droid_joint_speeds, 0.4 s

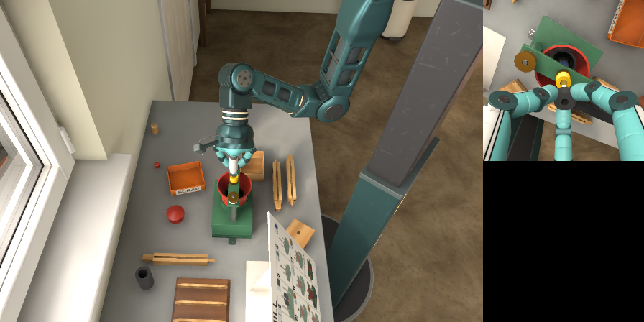R joints -52 -1 124 39 -106 122, 206 263 242, 1 -2 -100, 60 -80 2, 17, tips 0 -15 151, 15 9 151, -15 9 152. Torso joints 831. Base. Camera -189 758 1042, 38 -50 -78, -78 -63 3

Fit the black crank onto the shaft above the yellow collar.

[0.00, -0.01, -0.02, -0.01, 0.02, -0.01, 0.98, 0.000, 0.000, 0.000, 0.000, 0.003, 0.000, 0.000, 0.000, 0.000, 0.000, 0.000, 0.000, 0.000]
